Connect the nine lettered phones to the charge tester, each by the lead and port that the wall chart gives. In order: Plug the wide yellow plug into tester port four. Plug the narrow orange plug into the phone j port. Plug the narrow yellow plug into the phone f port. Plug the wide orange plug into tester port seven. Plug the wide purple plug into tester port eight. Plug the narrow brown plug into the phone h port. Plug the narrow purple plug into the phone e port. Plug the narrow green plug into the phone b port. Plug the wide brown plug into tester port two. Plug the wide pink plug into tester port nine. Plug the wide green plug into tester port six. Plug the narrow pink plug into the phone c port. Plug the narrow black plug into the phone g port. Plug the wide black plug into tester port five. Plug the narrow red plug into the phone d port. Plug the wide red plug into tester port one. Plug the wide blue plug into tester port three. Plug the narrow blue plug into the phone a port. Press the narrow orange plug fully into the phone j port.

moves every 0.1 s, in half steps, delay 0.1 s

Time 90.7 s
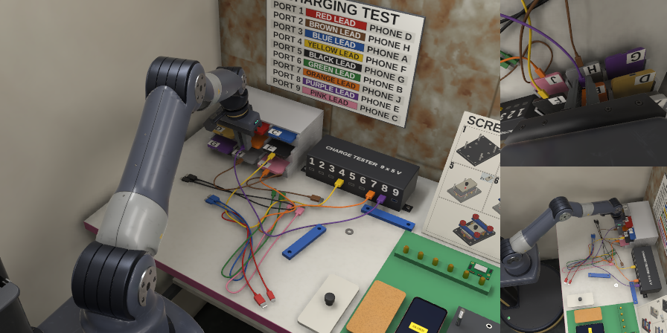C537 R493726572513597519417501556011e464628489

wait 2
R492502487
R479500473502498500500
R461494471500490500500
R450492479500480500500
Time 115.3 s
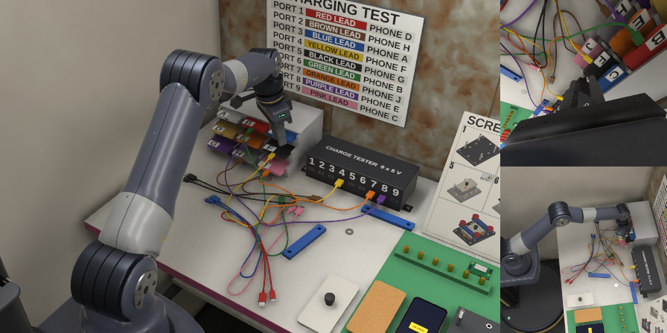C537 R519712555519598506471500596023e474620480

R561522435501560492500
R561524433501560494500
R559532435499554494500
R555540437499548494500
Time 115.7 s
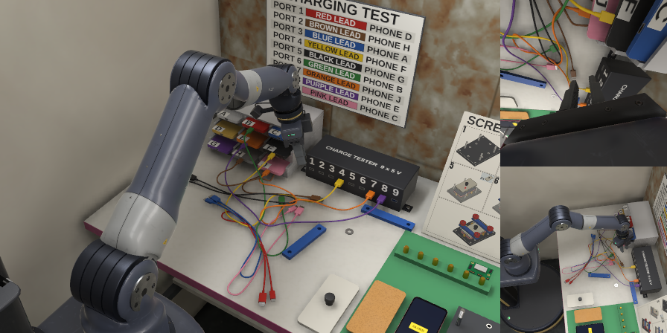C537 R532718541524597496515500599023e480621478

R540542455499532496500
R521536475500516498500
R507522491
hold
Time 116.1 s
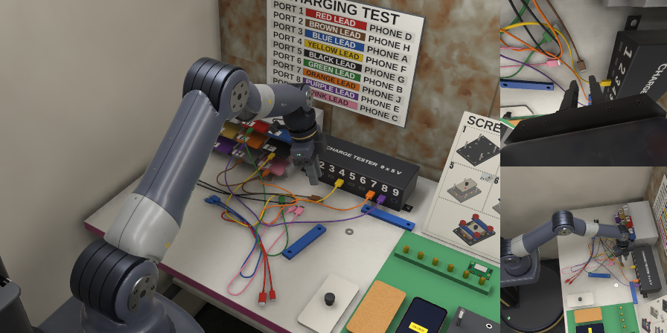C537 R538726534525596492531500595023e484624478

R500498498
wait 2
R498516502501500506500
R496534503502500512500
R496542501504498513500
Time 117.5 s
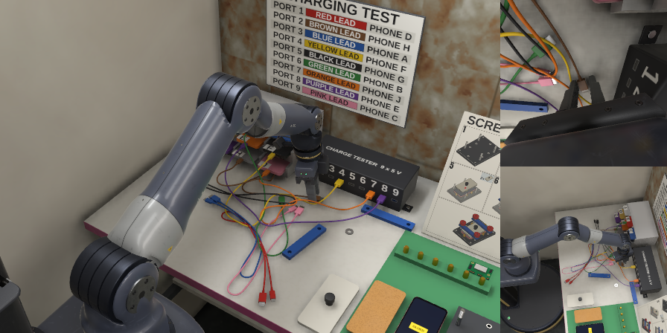C537 R537740536514599496530500595023e489633481

R500502498500500500477
hold
hold
hold
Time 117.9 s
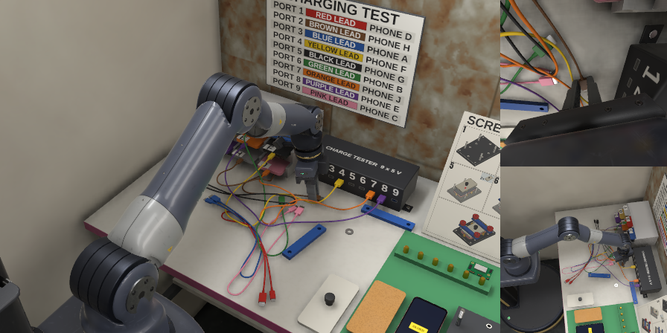C537 R537740535514599495530501595015e489633481

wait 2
R500484502
R500468502502496498500
R499464504500482500500
R501470508500466500500
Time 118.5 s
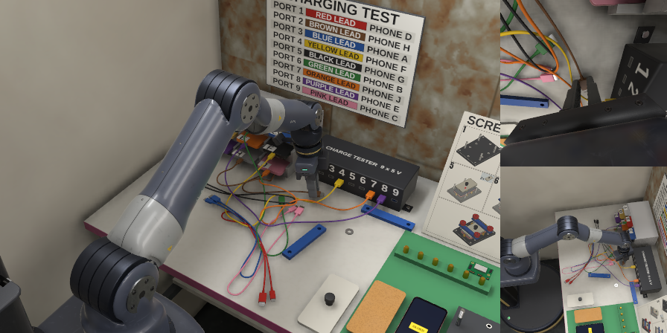C537 R537735536514599496524500597015e488630479

R502482512500452500500
R502488512500444500500
R501492510500444500500
R501492508500444500500
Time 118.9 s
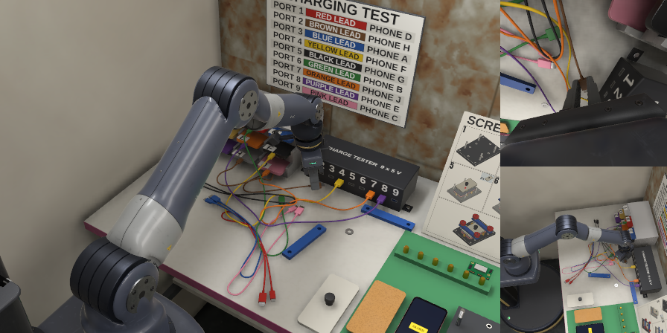C537 R537732539515599502485500599015e488628478

R501494508500442500500
R499494508500442500500
R499494508500442500500
R499494508500444500500
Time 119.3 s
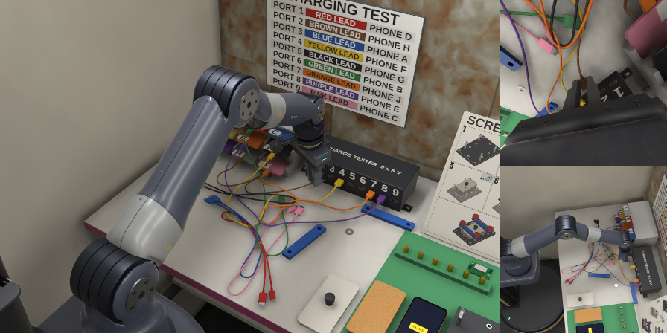C537 R537731541513599508444500583015e488628477

R499494510500444500500
R500494512500446502500
R504506513500462502500
R506518513500482500500
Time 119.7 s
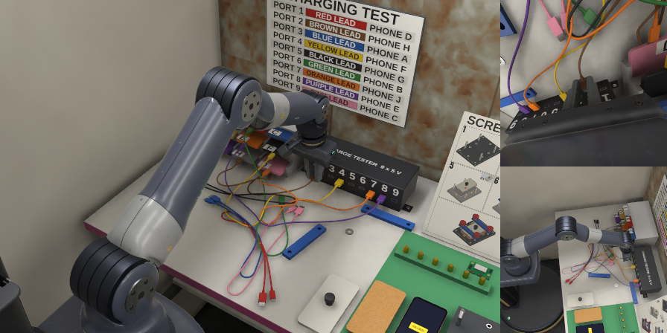C537 R538731544508599512418500557015e490629478

R505514509
hold
R500498498502500500500
hold
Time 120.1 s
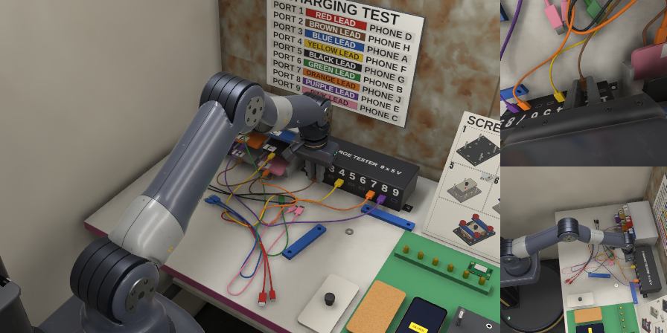C537 R538733545508599513417500555015e490632479

hold
hold
R500496500
R502496502498500498500
R503498504
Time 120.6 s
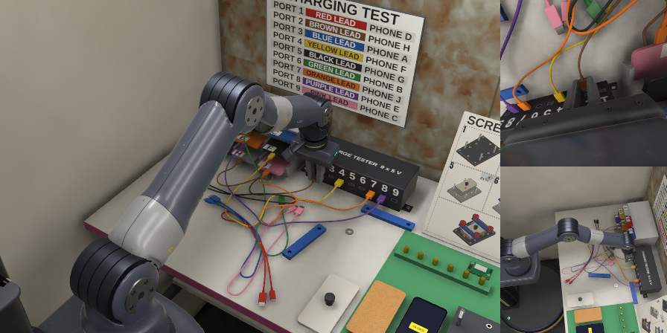C537 R539733546508599513417500555015e490632479

R505498507
R505498507
R505498509
R507498509
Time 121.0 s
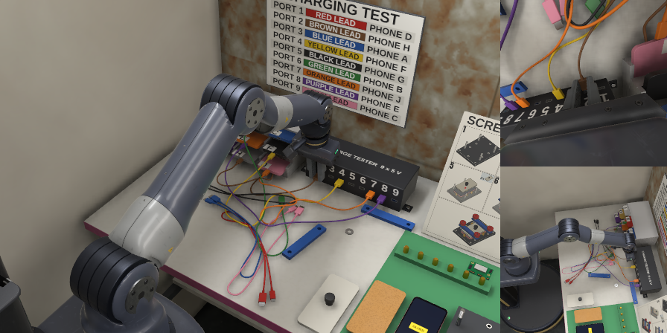C537 R540733547509599512417501555015e491634480

R509498511
R510500513
R512500516
hold
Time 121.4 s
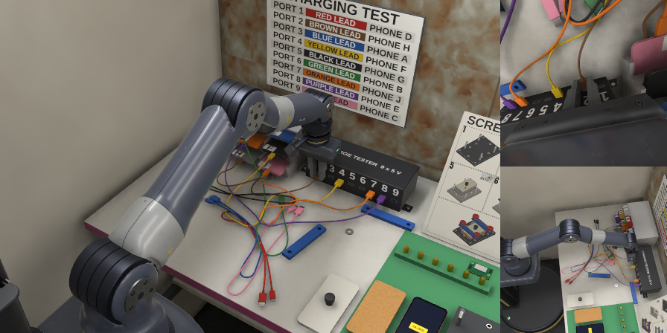C537 R541733549508599511417501555015e491636481

hold
R505500507
R502500502
R498500498
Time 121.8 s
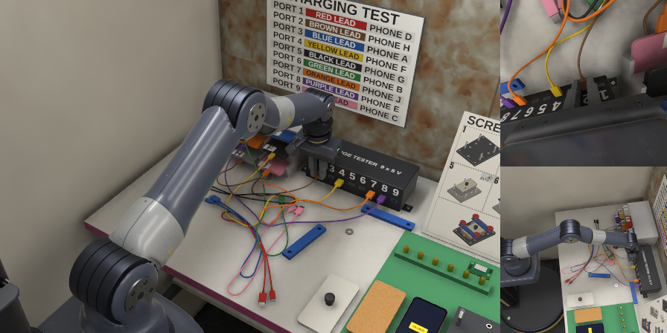C537 R541733549508599511417501555015e491636481

hold
R499498496
hold
hold
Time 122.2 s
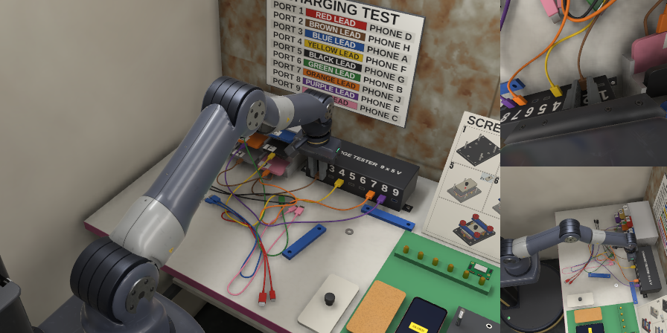C537 R541733549509599512417501555015e491635480

hold
R498498498500500502510
R498498498500500502504
hold
R499486496
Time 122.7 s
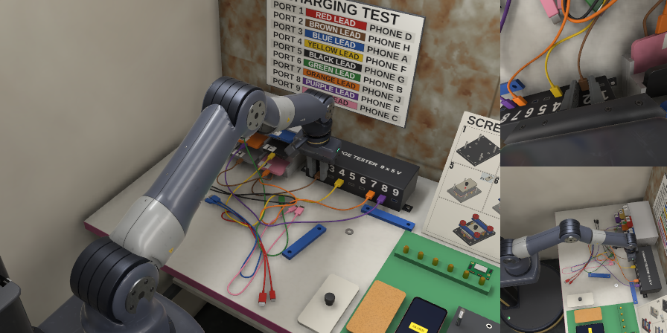C537 R540733548508599512417500555019e491635480

R499468496
R490452481500498500500
R479448459
R468460435500496500500
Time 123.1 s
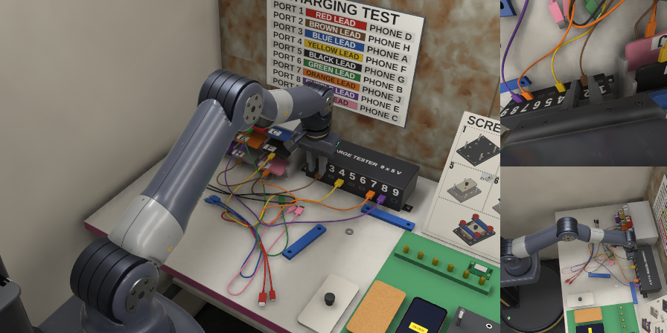C537 R538724544508599512416500554019e489626476

R458484420500496500500
R455502413500496500500
R456512420500496502500
R468524437500496502500
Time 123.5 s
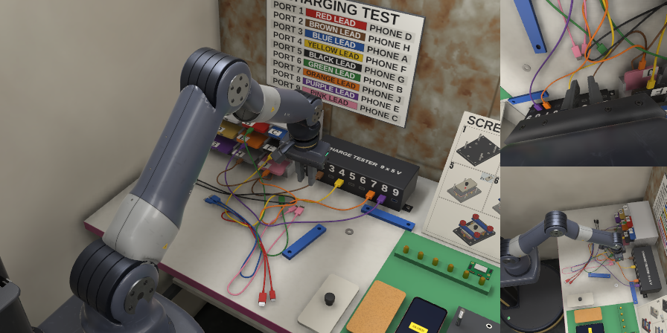C537 R529723527508599513414500552019e484612466

R482532465
R494524487
hold
R500500498
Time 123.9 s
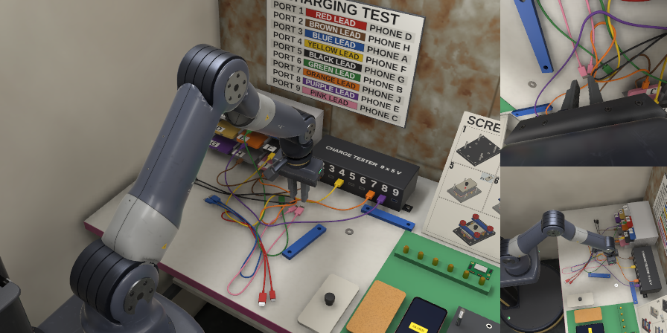C537 R527728522507599513414500551019e484612466

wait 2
R495510489500498500500
R490522481500496500500
R491526479500496500500
R491526479500496500500
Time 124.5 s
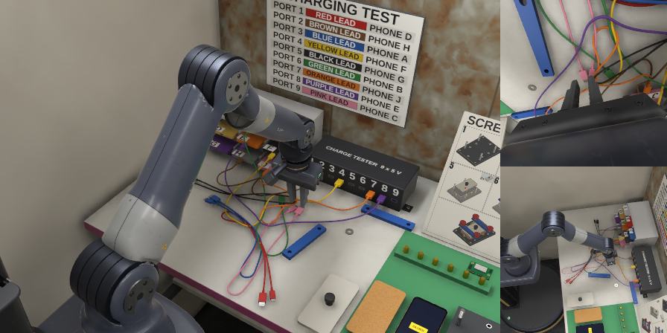C537 R525731520507599513413500549019e484612466

R492518483
R495510491
R497510496
R498516498
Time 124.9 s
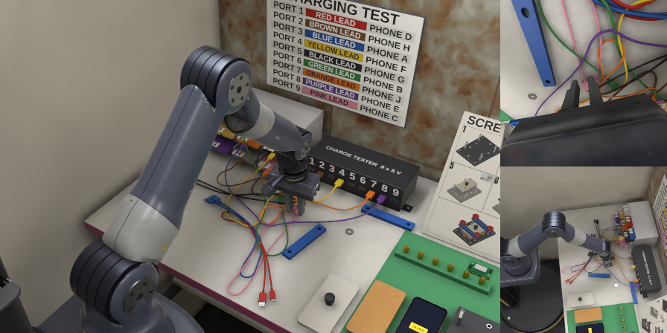C537 R524735517507599513412500548019e485613466

R500518498
R500516498
R500512498
R500508502
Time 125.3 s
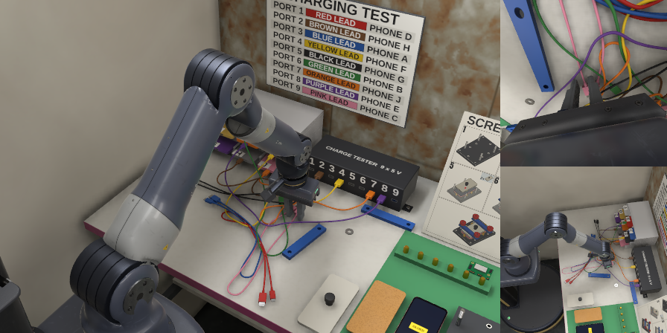C537 R524739517507599513412500548019e486615468

R505502509
R508498515
R506500513
R503500504
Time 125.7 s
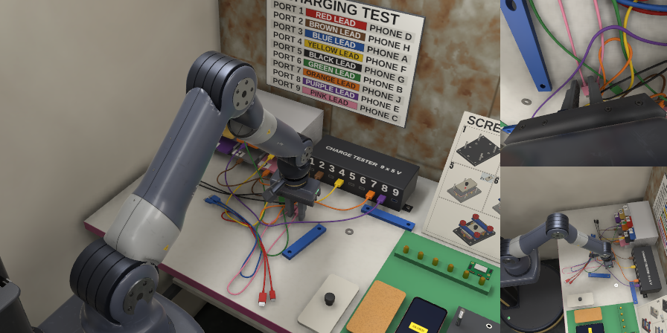C537 R525740520507599513412500548019e487617469

R502502502
hold
hold
R502504500502500500481
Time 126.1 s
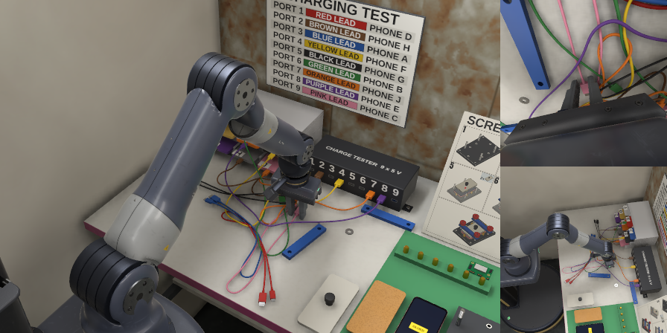C537 R525740520507599512412500548019e487617469

hold
hold
hold
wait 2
R506486497
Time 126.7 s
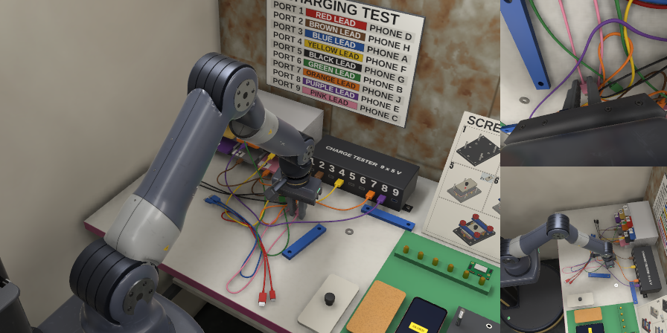C537 R526740520506599513412500548015e487617469

R515468494
R531448492
R548442490500502500500
R572458489498504500500
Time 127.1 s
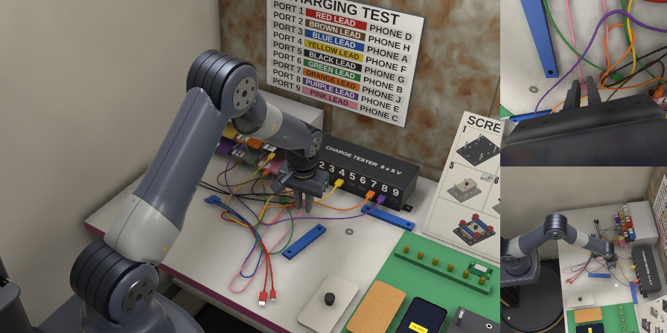C537 R533731519507599513413499548015e488614465

R592480490498504500500
R602492489500506500500
R600494489500506500500
R602496489498506500500
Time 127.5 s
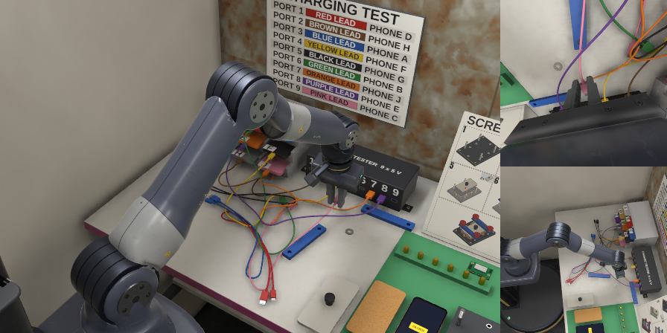C537 R554728517506599512414499552015e498621463

R602498489498506500500
R598508491500506498500
R586518493500504498500
R559526500
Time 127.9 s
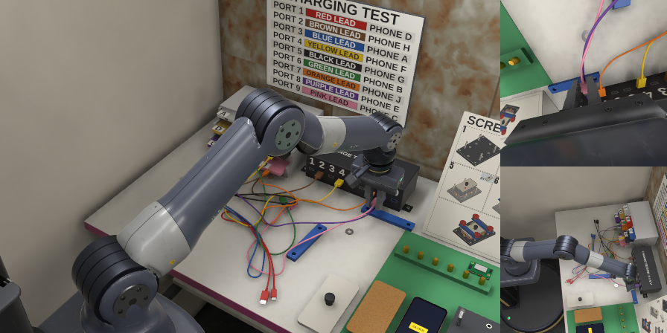C537 R575730515506599511417499555015e509635463

R533530506
R513518506
hold
hold
